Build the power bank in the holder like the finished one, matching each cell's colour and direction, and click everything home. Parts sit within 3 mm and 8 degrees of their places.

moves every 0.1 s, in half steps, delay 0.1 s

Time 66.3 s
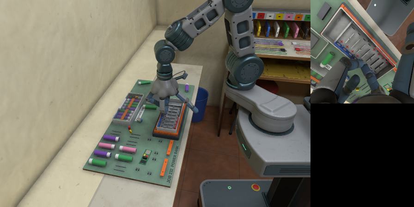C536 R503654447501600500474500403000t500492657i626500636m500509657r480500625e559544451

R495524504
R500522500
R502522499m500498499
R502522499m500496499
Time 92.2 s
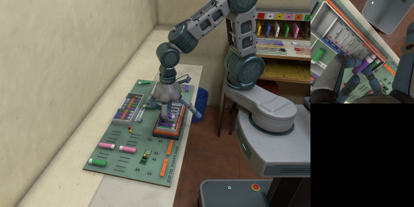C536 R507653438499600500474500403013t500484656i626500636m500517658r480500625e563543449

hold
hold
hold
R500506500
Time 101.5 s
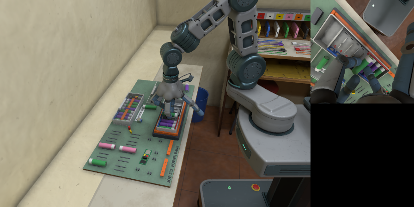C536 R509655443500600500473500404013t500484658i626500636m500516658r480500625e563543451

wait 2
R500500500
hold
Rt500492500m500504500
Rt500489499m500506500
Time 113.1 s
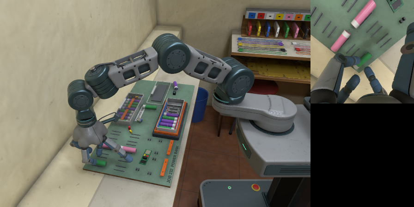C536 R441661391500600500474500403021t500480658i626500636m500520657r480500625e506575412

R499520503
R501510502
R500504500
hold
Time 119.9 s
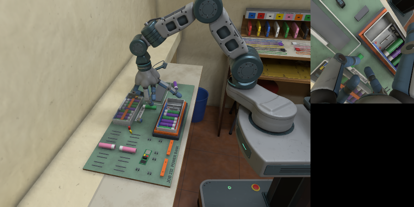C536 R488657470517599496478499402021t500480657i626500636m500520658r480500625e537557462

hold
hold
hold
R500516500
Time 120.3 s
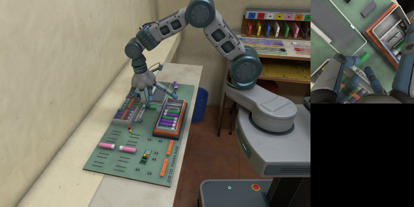C536 R487659471517598496478500402021t500480657i626500636m500520658r480500625e536557462

R500530500
R500530500500502500500
R498520501
R500510500
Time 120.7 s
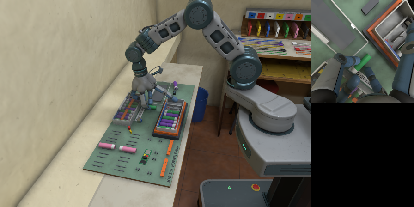C536 R486664471517598496478500403021t500480657i626500636m500520658r480500625e534560462

hold
hold
hold
R500500500t500504500m500496500
hold
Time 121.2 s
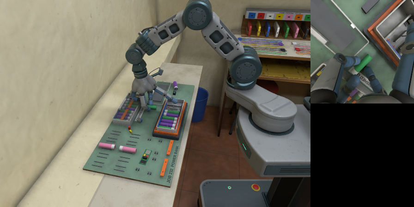C536 R486665471517599496477500403021t500480657i626500636m500520658r480500625e534560462

hold
Rt500502500m500498500
Rt500503500m500496499
Rm500495499
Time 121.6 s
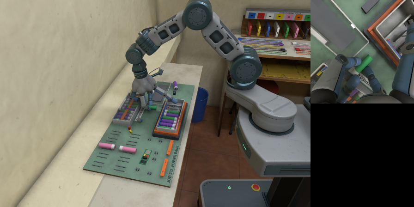C536 R486665471517599496477500403015t500483658i626500636m500517658r480500625e534560462

Rt500503499m500494498
Rt500504498m500493497
Rt500504497m500492496
Rt500504496
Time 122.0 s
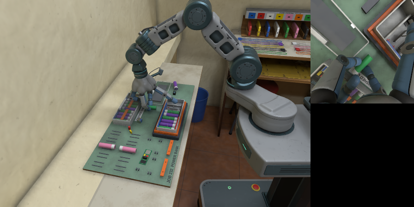C536 R486665471517599496477500403013t500484658i626500636m500517658r480500625e534560462

hold
hold
R502480499
R504458498
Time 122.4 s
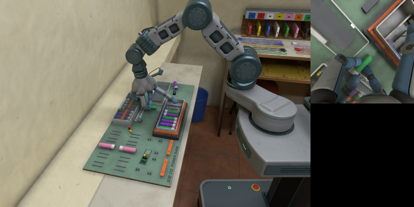C536 R486665471517598496477500403013t500484656i626500636m500516658r480500625e535559462

R520440491
R540434481500502500500
R564442472
R580460464499502498500
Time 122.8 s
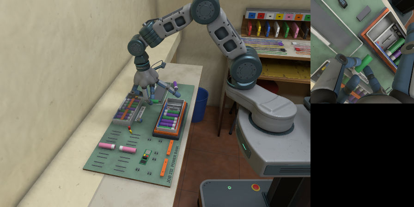C536 R492652468516599496477500403013t500484656i626500636m500516658r480500625e546551460

R586484462499504498500
R580502462499504498500
R560518472
R536528483499502498500
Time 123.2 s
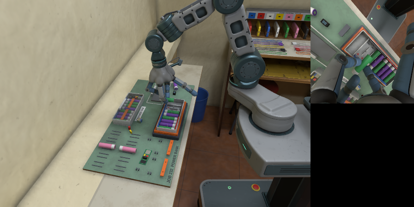C536 R510650460516599496475500403013t500484656i626500636m500516658r480500625e559545457

R516520492
R505506497
hold
R500500500
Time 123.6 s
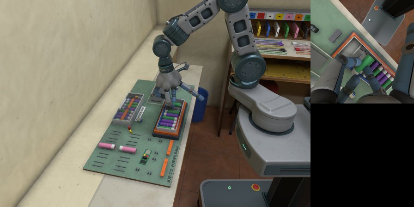C536 R513653459517599496474500404013t500484656i626500636m500516658r480500625e559545457

R500502500
R500506500
R500512500
R501512502500502500500
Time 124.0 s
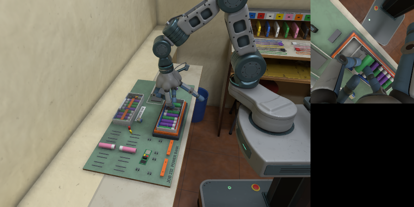C536 R513654459517598495474500403013t500484656i626500636m500516658r480500625e558545457

R501510502
hold
hold
hold
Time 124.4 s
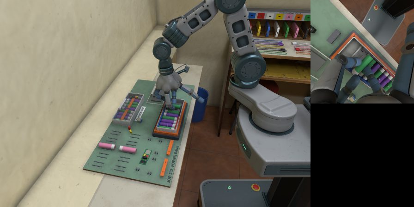C536 R513656459517598495473500404013t500484656i626500636m500516658r480500625e558546458

Rt500496500m500504500
Rt500494500m500506500
Rt500493500m500507500
Rt500498500m500503500
Rt500501501m500499500
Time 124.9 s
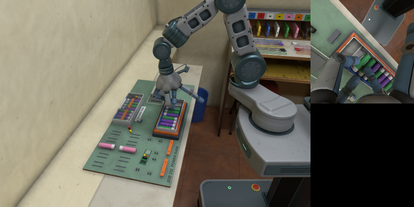C536 R513656459517598495473500404025t500478656i626500636m500522658r480500625e558546458

hold
Rt500502501
hold
hold
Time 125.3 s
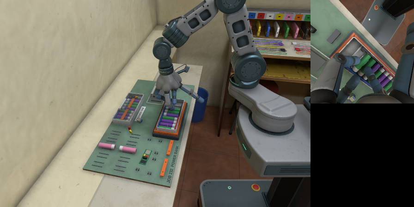C536 R513656459517598495473500404021t500480657i626500636m500520658r480500625e558546458

R502484510501498502500
R505470529501496502500
R509476562500490504500
R513492593502486508500
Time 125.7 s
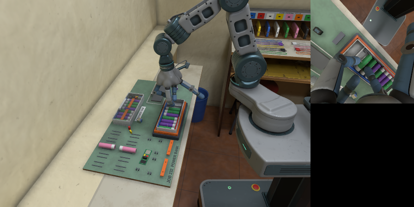C536 R514651466515599496477500403021t500480657i626500636m500520658r480500625e562545460

R517502611502484510500
R517506616502482510500
R517510616502482510500
R517512616502482510500
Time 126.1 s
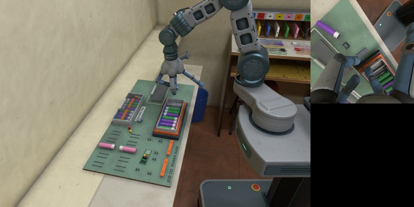C536 R517653490508600498490499401020t500480657i626500636m500520658r480500625e566546468

R516512614502482510500e517520550
R515512606502484510500
R514512586502488508500
R509510562501490506500
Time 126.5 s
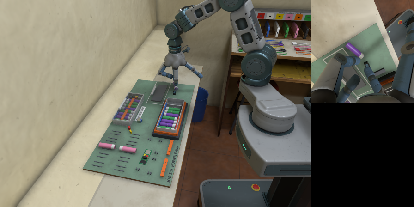C536 R520655513502600499501499400020t500480657i626500636m500520658r480500625e568550479

R505504533502494504500
hold
hold
hold
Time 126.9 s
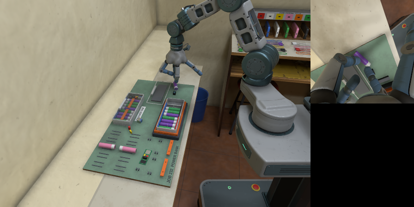C536 R521656517500600500504500400020t500480657i626500636m500520658r480500625e569551481

hold
hold
Rt500479500m500510499
hold
Rt500481500m500510499
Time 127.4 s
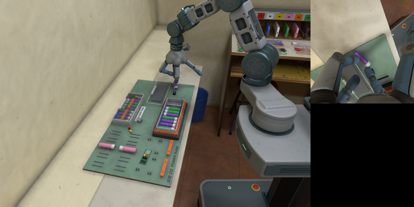C536 R521656517500600500504500400042t500465658i626500636m500526657r480500625e569551480

Rm500513500
Rm500515501
hold
Rt500499500
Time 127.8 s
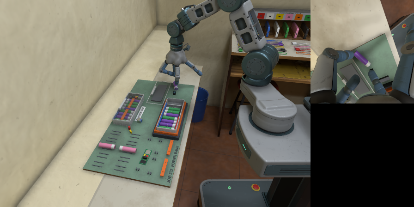C536 R521656517500600500504500400064t500458658i626500636m500540658r480500625e569551480

hold
hold
R498514501
R497528499
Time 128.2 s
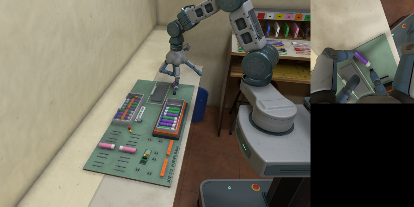C536 R521657517500600500504500400067t500457658i626500636m500543658r480500625e568551481

R499534498
R500530500
R500522500
R500514500
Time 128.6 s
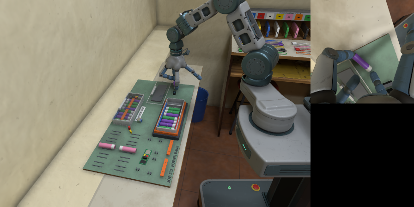C536 R520663517500600500504500400067t500457658i626500636m500543658r480500625e565554483

R500508500
hold
R500500500
hold
Rt500504500m500496500
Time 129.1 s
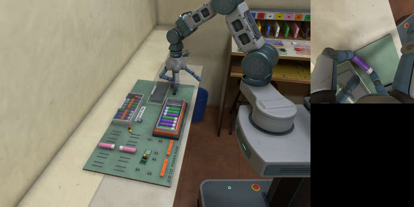C536 R520664517500600500504500400067t500457658i626500636m500543658r480500625e565554483

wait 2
Rt500503500m500497500
Rt500504499m500495499
Rt500505499m500493498
Rt500506498m500492498
Rm500490497
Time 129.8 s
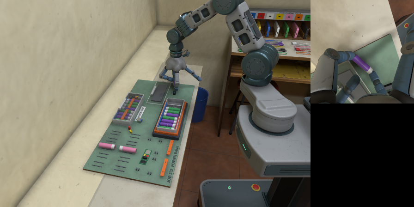C536 R520664517500600500504500400061t500461658i626500636m500540658r480500625e565554483

Rt500506498m500489497
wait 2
R500478496500502500500
R498456487500512500500
R495450461500540500500
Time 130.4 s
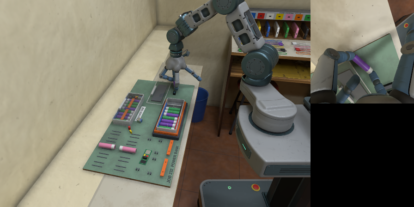C536 R520661516500600500502500400060t500461657i626500636m500540658r480500625e567552481

R493456433500568500500
R489466417500584500500
R489476410500592500500
R488486408498594501500
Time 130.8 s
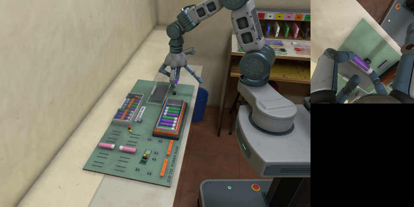C536 R519653502500600501453500412060t500461657i626500636m500540658r480500625e570545470

R488490408498594501500
R490492408497594499500e505488464
R490496408497594499500
R490500414497590499500
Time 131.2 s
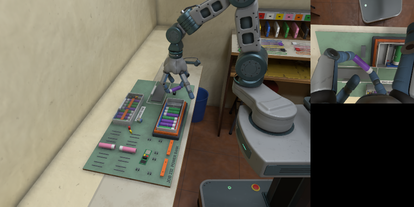C536 R516651482500600501407500463060t500461657i626500636m500540658r480500625e572542461

R490504418497584499500
R491506434500568500500
R495508452500550500500
R497506475498528501500
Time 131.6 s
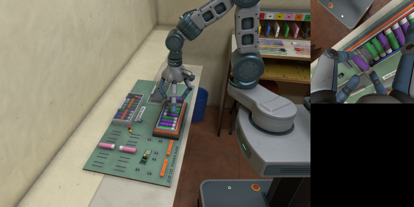C536 R515652466500600501402500519060t500461657i626500636m500540658r480500625e570541455

hold
hold
hold
R503510501500498500500
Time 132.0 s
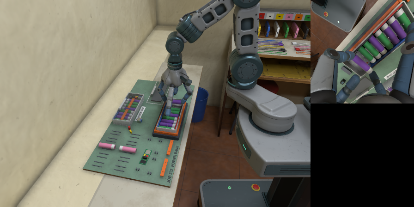C536 R515652464500600500404500526060t500461657i626500636m500540658r480500625e570541455

R503516501
R503512501500498500500
hold
hold
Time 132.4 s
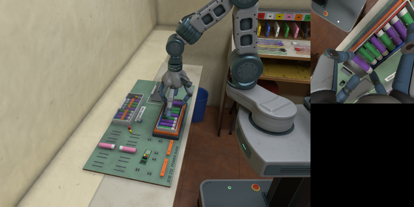C536 R515655464500600500403500525060t500461657i626500636m500540658r480500625e569541456

hold
Rt500494500m500503500
Rt500491500m500505500
Rt500488499m500507500
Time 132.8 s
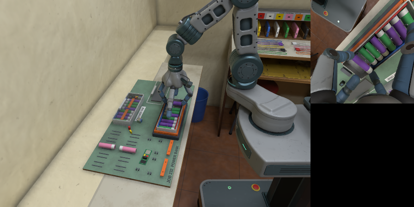C536 R515655464500600500403500525066t500456657i626500636m500542658r480500625e569541456

Rt500495500m500503500
Rt500503500m500499500
Rt500506501
Rt500505500
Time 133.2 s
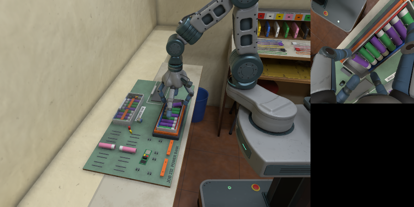C536 R515655464500600500403500525071t500454657i626500636m500544658r480500625e569541456

hold
Rt500501500
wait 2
R496496502
R493494503
R492494502
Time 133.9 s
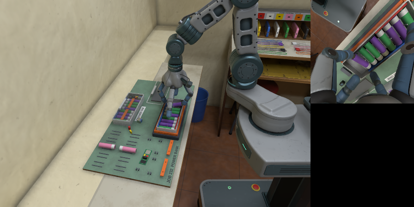C536 R515654465500600500403500525068t500457657i626500636m500543658r480500625e569541456

R492496502
R492498502
R495500503
R496502502
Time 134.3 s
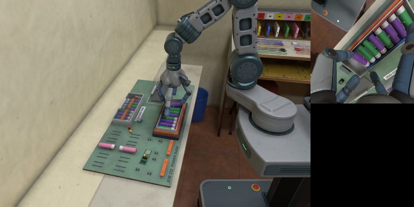C536 R513653465500600500403500525068t500457657i626500636m500543658r480500625e568542456

hold
R497502499
hold
R500500500
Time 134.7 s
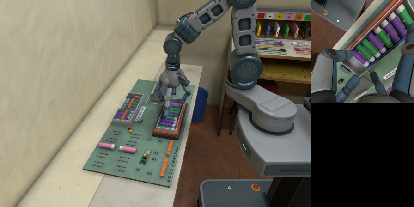C536 R513654465500600500403500525068t500457657i626500636m500543658r480500625e567542456

hold
hold
hold
R498482490
R496468473
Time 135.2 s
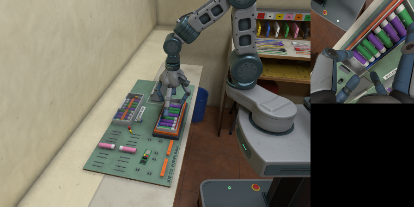C536 R513653465500600500403500525068t500457657i626500636m500543658r480500625e568541455

R491472438
R485488408
R481500390
R481506385
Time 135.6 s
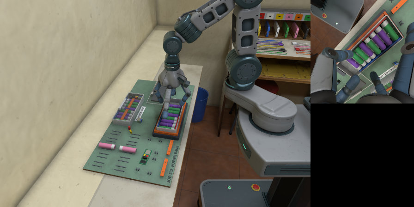C536 R510649450500600500403499525068t500457657i626500636m500543658r480500625e568541449

R483508384
R483512384
R482514382e454506460
R482514382
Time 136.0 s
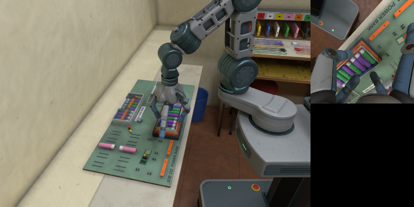C536 R507651425500600501403500525068t500457657i626500636m500543658r480500625e560541440

R483514384
R481514385
R483516389
R484516397498502501500
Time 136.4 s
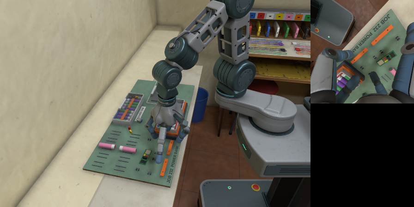C536 R503654400500600501403500525068t500457657i626500636m500543658r480500625e549543427

R487514416
R491510438
R494504469
R498500492
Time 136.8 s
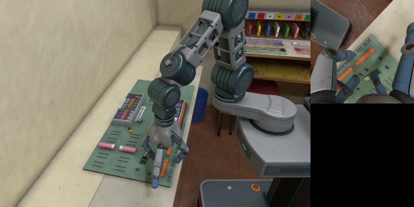C536 R501657383500600501404500526068t500457657i626500636m500543658r480500625e544545417

hold
R500500500
Rt500512500m500489500
Rt500519501m500491503
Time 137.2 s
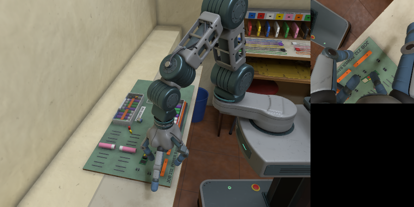C536 R501657383500600500404500526067t500457657i626500636m500543658r480500625e544545417

Rt500520501m500491502
Rt500516500m500489501
Rt500509499m500485498
Rm500485498
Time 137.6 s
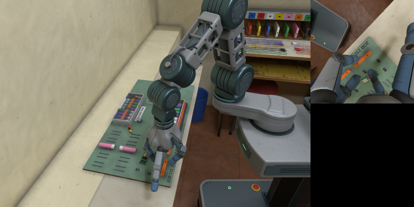C536 R501657383500600500403500526032t500480658i626500636m500530660r480500625e544545418

Rm500490498
hold
hold
hold
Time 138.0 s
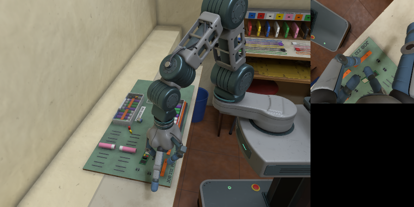C536 R501657383500600500403500526017t500482658i626500636m500518658r480500625e544545418

R500514500
R500528500
R500532500
R501528502
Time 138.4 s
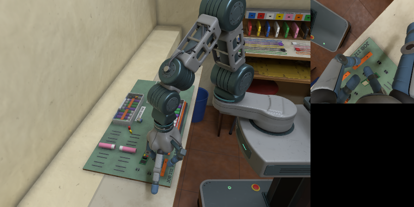C536 R501661383500600500404500526017t500482658i626500636m500518658r480500625e542546416

R501522502500502500500
R500516500
R500508500
hold
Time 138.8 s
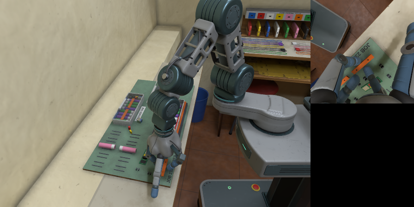C536 R501665383500600500404500527017t500482658i626500636m500518658r480500625e540547414

hold
hold
Rt500504500m500496500
hold
hold
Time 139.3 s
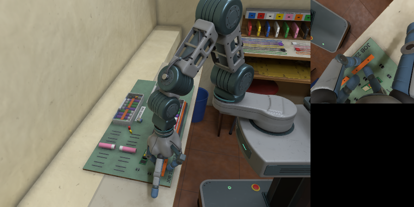C536 R501665383500600500404500527012t500485658i626500636m500516658r480500625e540547414

Rm500498500
Rt500501500
Rt500502499m500497499
Rt500503499m500496499
Rm500496498
Rt500503499m500496498
